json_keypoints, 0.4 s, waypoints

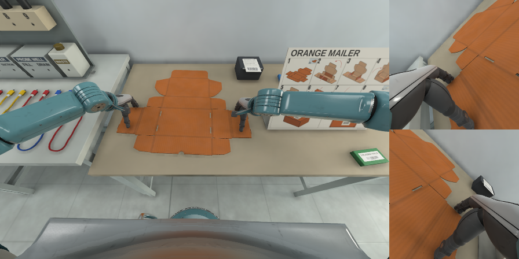R 538 -188 16, -3 0 -100, 100 -3 -3, 96, tips 15 -12 123, 21 106 124, 3 104 125. L 549 287 16, -3 0 -100, -100 2 3, 96, tips 15 12 123, 21 -106 124, 4 -107 125. Base. Head 1 57. Camera 157 1 500, 55 1 -84, 2 -100 0
{"right": {"points": [541.0, -189.1, 135.6, 479.9, -187.0, 17.1, 595.8, -190.0, 14.1], "thumb": [15.1, -12.2, 123.0], "index": [21.2, 106.0, 124.1], "middle": [3.5, 104.4, 125.0]}, "left": {"points": [551.8, 286.4, 135.7, 490.7, 288.3, 17.2, 606.6, 285.4, 14.2], "thumb": [15.1, 12.1, 123.1], "index": [21.2, -106.2, 124.0], "middle": [4.5, -106.6, 125.2]}, "base": [0.0, 0.0, 0.000], "head": [0.017, 0.991]}

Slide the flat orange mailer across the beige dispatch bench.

{"right": {"points": [534.5, -192.6, 131.5, 471.3, -193.4, 14.1, 587.2, -191.9, 9.0], "thumb": [15.0, -12.0, 123.1], "index": [21.2, 105.6, 124.3], "middle": [4.7, 100.4, 127.1]}, "left": {"points": [528.2, 283.2, 132.6, 465.1, 282.3, 15.3, 580.9, 283.9, 10.2], "thumb": [15.1, 12.0, 123.1], "index": [21.2, -105.7, 124.2], "middle": [4.1, -102.3, 126.1]}, "base": [0.0, -0.4, 0.000]}
